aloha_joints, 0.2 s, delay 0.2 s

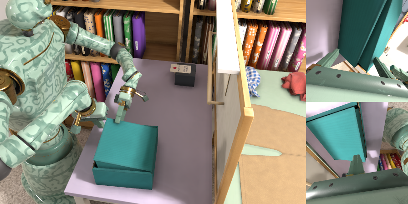R joints 94 65 -67 128 -115 101 117, 437 -216 217, 17 31 -94, -98 -5 -19, 0. L joints 69 22 -69 97 109 -64 80, 462 -86 104, -12 -79 -60, 12 -61 79, 105. Torso joints 248. Base. Camera 742 -868 944, -12 74 -66, 99 17 0
[1.210, 0.385, -1.212, 1.694, 1.907, -1.122, 1.403, 0.95, 1.633, 1.138, -1.161, 2.226, -1.999, 1.769, 2.035, 0.00, 0.248, 0.000, 0.000, 0.000]

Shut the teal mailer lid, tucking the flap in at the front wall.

[1.216, 0.383, -1.231, 1.702, 1.856, -1.125, 1.411, 0.95, 1.677, 1.112, -1.199, 2.014, -1.961, 1.865, 1.817, 0.00, 0.248, 0.000, 0.000, 0.000]
